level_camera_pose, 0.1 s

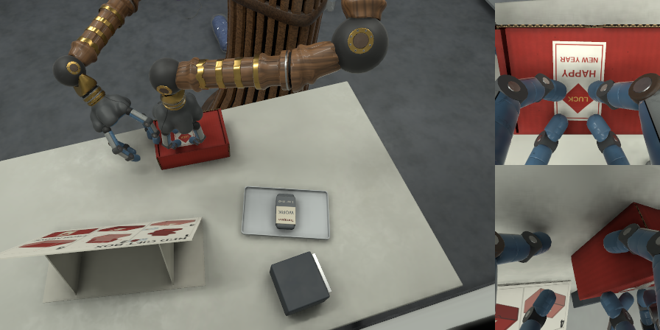R -318 937 595, 57 73 -37, 80 -60 2, 89, tips 0 -53 179, 52 0 179, -1 56 179, -52 0 179. L -186 893 607, -3 99 12, 53 -9 84, 40, tips 0 30 179, 30 0 179, 0 -30 179, -30 0 179. Base. Camera 992, 0 87 49, 100 0 0
R421734399557573463580440502089t500500500i500500500m500500500r500500500 L454723402497599512553491584040t500500500i500500500m500500500r500500500 B500500500

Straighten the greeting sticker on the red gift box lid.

R421736399555575463581441502074i501500500m504489499r501500500 L454725402497599512553491584040
